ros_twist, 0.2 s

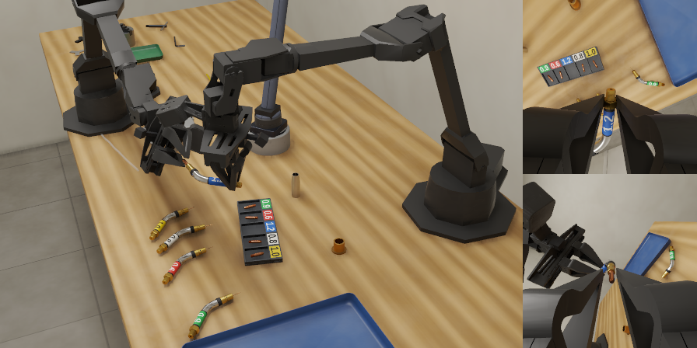R 406 71 201, 52 85 -3, 42 -29 -86, 15. L 428 183 199, -1 -6 -100, 96 27 -3, 13. Camera 1176 711 789, -72 -45 -53, -51 86 -5

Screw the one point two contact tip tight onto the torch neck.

right_twist: {linear: {x: 0.002, y: -0.001, z: 0.000}, angular: {x: -0.02, y: -0.03, z: 0.00}}
right_gripper: {position: 0.000}
left_twist: {linear: {x: 0.000, y: 0.000, z: 0.000}, angular: {x: 0.00, y: 0.00, z: 0.00}}
left_gripper: {position: 0.003}
